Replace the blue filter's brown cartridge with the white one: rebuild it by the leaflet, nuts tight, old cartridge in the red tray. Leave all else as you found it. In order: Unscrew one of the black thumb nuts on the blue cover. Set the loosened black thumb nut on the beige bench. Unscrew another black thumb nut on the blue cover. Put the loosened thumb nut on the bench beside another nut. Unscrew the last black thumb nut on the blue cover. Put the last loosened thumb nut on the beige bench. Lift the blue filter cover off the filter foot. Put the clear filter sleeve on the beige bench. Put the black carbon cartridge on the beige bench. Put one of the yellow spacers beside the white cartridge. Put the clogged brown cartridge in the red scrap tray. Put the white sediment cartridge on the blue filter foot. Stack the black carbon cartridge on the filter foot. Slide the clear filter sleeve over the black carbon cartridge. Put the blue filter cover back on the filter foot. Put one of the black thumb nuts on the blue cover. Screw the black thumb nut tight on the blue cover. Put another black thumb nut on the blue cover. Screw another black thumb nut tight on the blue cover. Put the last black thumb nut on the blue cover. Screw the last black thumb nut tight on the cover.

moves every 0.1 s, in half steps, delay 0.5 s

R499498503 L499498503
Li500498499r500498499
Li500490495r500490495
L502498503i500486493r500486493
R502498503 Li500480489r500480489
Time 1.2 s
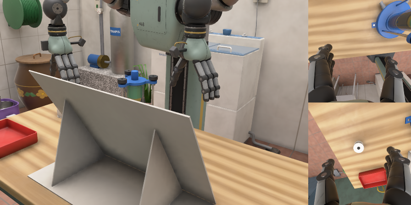C521 R420572499500600500566500425126t500425645i523574647m500574647r477574647e410480571 L528565453500600500434500575126t500576645i523426647m500426647r477426647e593467481

Li500485491r500485491
Li500487491r500487491
Li500491492r500491492
hold
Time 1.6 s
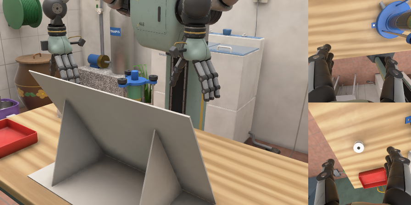C521 R420572499500600500566500425126t500425645i523574647m500574647r477574647e410480571 L528565453500600500434500575126t500576645i523421644m500426647r477421644e593467481

Li500496497r500496497
Ri500503499r500503499
Ri500511495r500511495
Ri500517491r500517491
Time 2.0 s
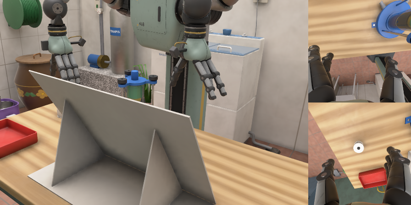C521 R420572499500600500566500425126t500425645i523574647m500574647r477574647e410480571 L528565453500600500434500575126t500576645i523402633m500426647r477402633e593467481

Ri500521487r500521487
Ri500517489r500517489
Ri500512492r500512492
Ri500507494r500507494
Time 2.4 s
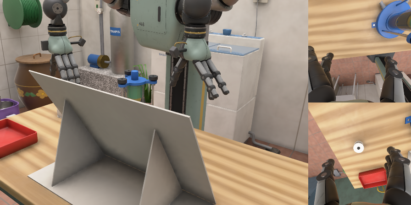C521 R420572499500600500566500425126t500425645i523575646m500574647r477575646e410480571 L528565453500600500434500575126t500576645i523397629m500426647r477397629e593467481

Ri500504497r500504497
hold
R500500504499502498500t500504500m500496500 L497494504500502500500t500496500m500504500
R502500503502504495500t500507500m500493500 L496490505500506500500t500493500m500508500
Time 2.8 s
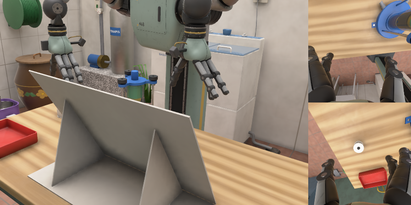C521 R420572499500600500566500425126t500424645i523597634m500574647r477597634e410480571 L528565453500600500434500575126t500576645i523397629m500426647r477397629e593467481

R502500503502506487500t500510500m500490500 L488480507500512500500t500490500m500510500
R505502502504510479500t500511500m500490500e502506495 L480470509500520500500t500489500m500510500
R506502503506514474500t500509500m500490500 L474460510500526500500t500491500m500510500
R509502504509516470500t500508500m500489500 L470454512500530500500t500492500m500511500
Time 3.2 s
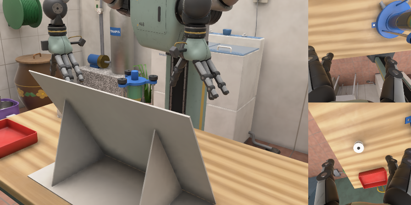C521 R420572499500600500566500425126t500424645i523603629m500574647r477603629e410480571 L528565453500600500434500575126t500575645i523397629m500426647r477397629e593467481

R507504505509518467500t500506499m500489499 L468452513500532500500t500494500m500511500
R507504505508520466500t500506499m500489499 L467452514500534500500t500494499m500511500
R509504504508520466500t500506500m500490500 L464456513500534500500t500494499m500511500
R509504504508518468500t500507500m500495500 L462462514500534500500t500493499m500511500
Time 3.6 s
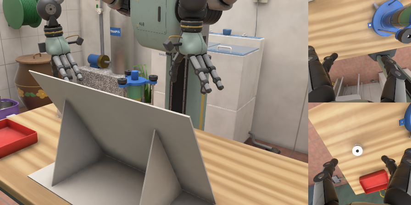C521 R421573499512599503561495421109t500436645i523603629m500562647r477603629e409482571 L524560454500600500444500583108t500564646i523397629m500438647r477397629e591464482

R509506504508518468500t500508500m500496500 L458472514500534500500t500492500m500512500
R510506506508518466500t500509500 L452484517500532500500t500491500m500512500
R510506506508518466500t500500499m500495500 L452492517501530502500t500491500m500512500e458490487
R507506505508520466500t500507500i500498502m500483499r500498502e491534500 L454496516501528502500t500491500m500512500e465502478
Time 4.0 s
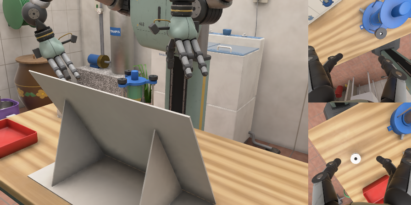C521 R423574499536593506547487413088t500443645i523603629m500549646r477603629e407488570 L517550456500600500465500594088t500557645i523397629m500451647r477397629e586457484

R509506504509520467500t500499500i500500499m500500501r500500499e486530508 L466498512500522500500t500491500m500505500e472506479
R510506506509518467500t500504500m500503500 L478498510500514500500t500491500m500505500
R511504508507518467500i500501499m500503500r500501499 L489498509t500490500
R511506508507520467500t500503500i500504496m500504500r500504496 L496498505t500489500
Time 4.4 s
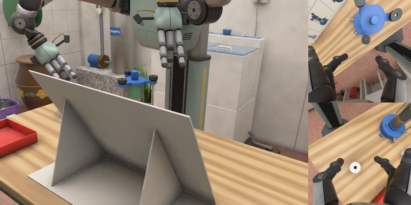C521 R426575500559581505531483407076t500451645i523603629m500544646r477603629e405496569 L508546459500600500490501599066t500549645i523397629m500465647r477397629e578451486

R511506508508520466500i500504496r500504496 Lt500499500m500502500
R513506507508518466500 Lt500494499i500502501m500511497r500502501
R512506505508518466500t500501500i500504497r500504497 Lt500498500i500501500m500500499r500501500
R513506507508518468500 Lt500495500i500499499m500498500r500500499
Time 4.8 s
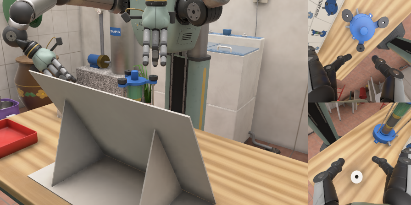C521 R428576500577564501514484402071t500452645i523600632m500540647r477600632e402503571 L501545461500600500504500600048t500539645i523397629m500473647r477397629e572452482

R516508507508520468500i500503497r500503497 L502498503500502500500t500498500i500498499m500496501r500498499
R517508509507522471500i500500499r500500499e478578551 Lt500493498i500501502m500508498r500500501
R524510510506524478500e476590575 Lt500498500i500501501m500499501r500499500
R529510511505526488500e483600592 Lt500497500m500502500r500501501
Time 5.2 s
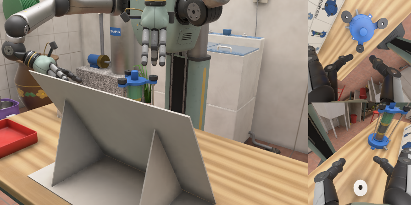C521 R431577500590543492496489401071t500455645i523600632m500543647r477600632e398515574 L501545461500600500504500600036t500533645i523399630m500479646r477399630e572452482

R534510511505532497500e492608605 Lt500500501i500499499m500494501
R535510510505536504500i500500501r500500501
R538510511502538508500i500501500r500499501 Lr500499499
R543510511503540510500r500500501 Lm500499500r500498498
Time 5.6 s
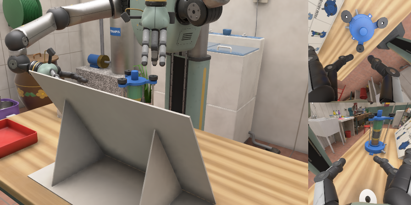C521 R434579501595523479479498402071t500455645i523602629m500543647r477602629e395530582 L501546461500600500505500600031t500528644i523398630m500479645r477397629e572452482

R544512510505540509500
R543512508504538507500
R542510509504536507500
R537508509504532507500 Lr500497497
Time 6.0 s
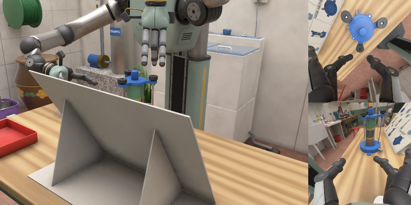C521 R441581502588523458457502410071t500455645i523603629m500543647r477603629e393552605 L501545462500600500505500600034t500527645i523398629m500475646r477399631e572452482

R529508507503526505500
R519504505502518503500
R512500505
R506500503498502501500
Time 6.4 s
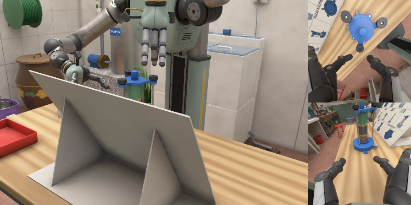C521 R450584503571531436433501426071t500455645i523602630m500543647r477603629e398565624 L501545462500600500505500600035t500527645i523398629m500475646r477399631e572452482

hold
hold
R501498502500500500500
hold
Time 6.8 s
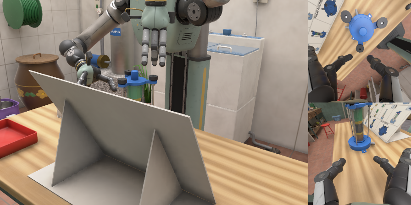C521 R455586504558535426421500438071t500455645i523601630m500543647r477602629e402570631 L501545462500600500505500600035t500527645i523398629m500475646r477399631e571452482

hold
L500496504
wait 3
L501508502
L500520504
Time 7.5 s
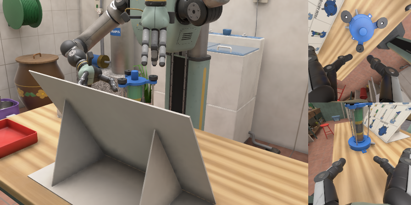C521 R455586504557534426421500439071t500455645i523601630m500543647r477602629e403571632 L501545462500600500505500600035t500527645i523398629m500475646r477399631e572452482

L498534505
L496540505
L497538504
L499528503t500498500m500501500r500498498
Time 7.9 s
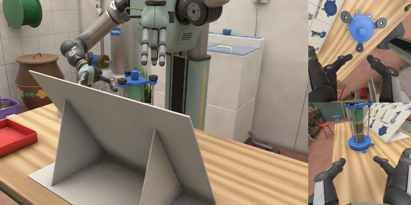C521 R455586504557534426421500439071t500455645i523601630m500543647r477602629e403571632 L501545462500600500505500600035t500527645i523398629m500475646r477399631e572451482

L502518503t500495500m500504500
L502512503t500495500
Lt500495500m500504500
Lt500495500m500504500
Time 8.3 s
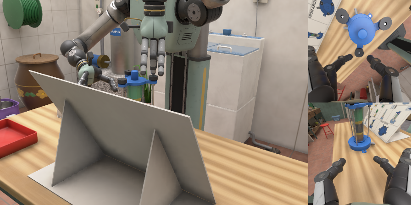C521 R455586504557534426421500439071t500455645i523601630m500543647r477602629e403571632 L500553462500600500505500600035t500527645i523398629m500475646r477399631e570453479

Lt500497499i500501500m500504499r500498498
L501498502500492500500t500492497i500504503m500514495r500500499
L501498502498456501500t500486494i500506505m500524490r500503502
L499498503498416501500t500488495i500506505m500521492r500505504
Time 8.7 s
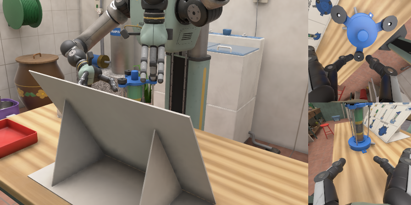C521 R455586504557534426421500439071t500455645i523601630m500543647r477602629e403571632 L500557462500600500504500600028t500524645i523398629m500477646r477400632e569455477

L500498504500398500500t500487495i500506505m500521492r500505504
L502498503500396500500t500486494i500506505m500524490r500504503
L502498503500394500500t500484493i500507504m500527488e502516487
L500498504499394498500t500483492i500507504m500528487r500502501
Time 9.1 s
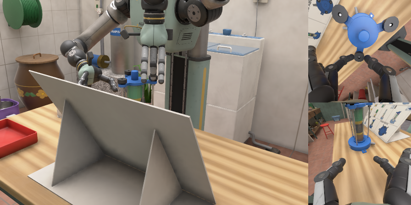C521 R455586504557534426421500439071t500455645i523601630m500543647r477602629e403571632 L500557462500600500498500600022t500520644i523400631m500480646r477402633e569455477

L500498504499392498500t500481492i500507504m500529486r500502501
L502498503500394500500i500507504
L502498503500394500500i500507504r500503502
L502498503500394500500i500507504r500504503e499514489
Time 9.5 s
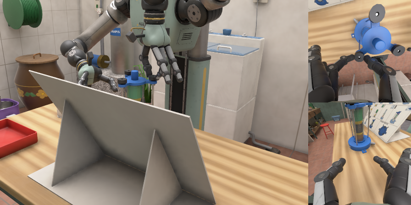C521 R455586504557534426421500439071t500455645i523601630m500543647r477602629e403571632 L500557462500600500431500572020t500519644i523407637m500481646r477409639e570457476

L502498503499394498500
L503498505499394498500i500504502r500501500
L503498505499394498500r500498498
L503498505500394500500
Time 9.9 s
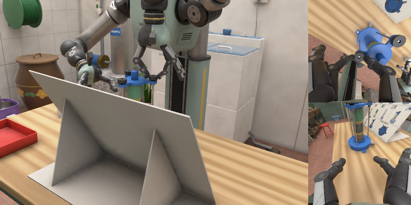C521 R455586504557534426421500439071t500455645i523601630m500543647r477602629e403571632 L500557462500600500400500501020t500519644i523415642m500481646r477411640e571460473

L501498506500396500500e499514489
L501498506500394500500t500485494m500522491r500496497
L500498504500394500500t500495499m500507498r500498499e493496499
L501498506500402500500t500500499m500499500r500499500e492486507
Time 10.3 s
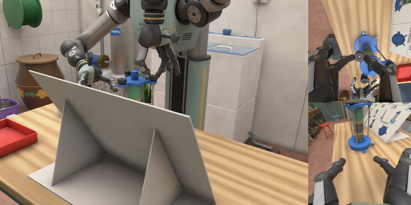C521 R455586504557534426421500439071t500455645i523601630m500543647r477602629e403571632 L500557462500600500429500429020t500519644i523421645m500482645r477415643e571462472

L501498506500438500500t500501500
L502500503502484499500m500499500
L502500503502540499500t500499500m500499500
L502500503500584500500t500502500i500495498m500497500r500496498
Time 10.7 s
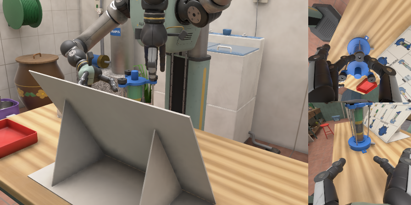C521 R455586504557534426421500439071t500455645i523601630m500543647r477602629e403571632 L500557462499600500501500400020t500520644i523422645m500482646r477417644e572465470

L499498503500604500500
L499496503500606500500i500496498
L499498503500606500500t500501499e497500499
L499498503501606502500t500500499
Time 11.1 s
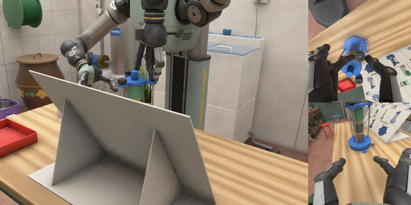C521 R455586504557534426421500439071t500455645i523601630m500543647r477602629e403571632 L500557462500600500532500405024t500523644i523422645m500480646r477416643e571463471

L501498502501606502500t500501500i500492495m500499500r500493495
L501498502500606500500i500487491r500488491
L502498503500604500500t500501501i500487491m500498501r500490493
L501498502500604500500i500487491r500492494e496492505
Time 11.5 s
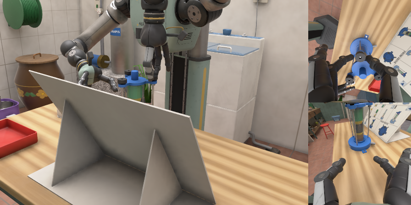C521 R455586504557534426421500439071t500455645i523601630m500543647r477602629e403571632 L500557462500600500458500409029t500525645i523418643m500478646r477414642e570461473

L501498502500606500500i500491494r500489491
L501498502500606500500r500492493
L501498502501606502500i500498498r500493494
L502498503501606502500t500499500m500502500
